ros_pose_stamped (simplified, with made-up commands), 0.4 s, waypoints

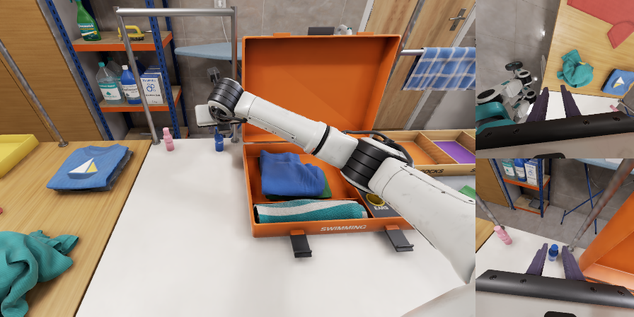R 717 -223 898, 69 -15 -71, -21 -98 0, 36. L 353 356 1021, 14 -26 -96, 99 2 14, 31. Base. Head -24 40. Camera 148 -35 1270, 70 -31 -64, -41 -91 0
right_pose: {position: {x: 0.7175, y: -0.2228, z: 0.8983}, orientation: {x: 0.918, y: -0.099, z: 0.381, w: 0.041}}
right_gripper: {position: 0.0364}
left_pose: {position: {x: 0.3531, y: 0.3555, z: 1.0214}, orientation: {x: 0.698, y: 0.701, z: -0.042, w: 0.142}}
left_gripper: {position: 0.0311}
base: {forward: 0.0000, left: 0.0000, turn_left: 0.000}
head: {pan: -0.420, tilt: 0.699}

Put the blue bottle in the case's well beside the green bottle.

right_pose: {position: {x: 0.7292, y: -0.2251, z: 0.8863}, orientation: {x: 0.918, y: -0.099, z: 0.381, w: 0.040}}
right_gripper: {position: 0.0325}
left_pose: {position: {x: 0.3532, y: 0.3554, z: 1.0215}, orientation: {x: 0.698, y: 0.701, z: -0.042, w: 0.142}}
